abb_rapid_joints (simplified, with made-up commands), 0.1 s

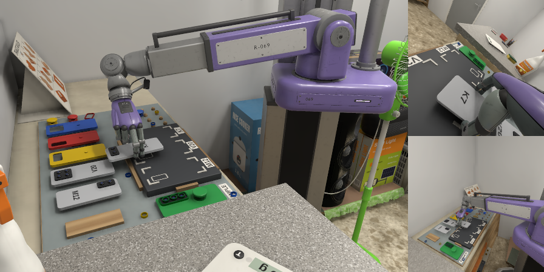R joints 77 82 138 36 -93 -109, 275 -530 66, 1 -1 -100, 87 50 1, 67, tips 15 6 122, 24 87 123, 6 88 123, -8 28 65, -17 31 57. Torso joints 696. Base. Camera 1094 -257 526, -89 -8 -45, -9 100 0
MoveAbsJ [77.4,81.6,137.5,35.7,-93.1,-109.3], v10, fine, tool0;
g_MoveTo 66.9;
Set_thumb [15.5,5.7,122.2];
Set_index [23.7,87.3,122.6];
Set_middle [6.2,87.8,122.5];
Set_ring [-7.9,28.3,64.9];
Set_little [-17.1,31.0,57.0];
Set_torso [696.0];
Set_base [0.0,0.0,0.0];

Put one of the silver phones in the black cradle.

MoveAbsJ [82.7,81.5,124.5,34.2,-96.2,-113.6], v600, fine, tool0;
g_MoveTo 52.1;
Set_thumb [15.9,25.1,120.1];
Set_index [22.6,74.6,123.1];
Set_middle [6.0,79.4,121.6];
Set_ring [-8.0,28.3,63.7];
Set_little [-16.2,30.3,58.1];
Set_base [0.1,0.0,0.0];
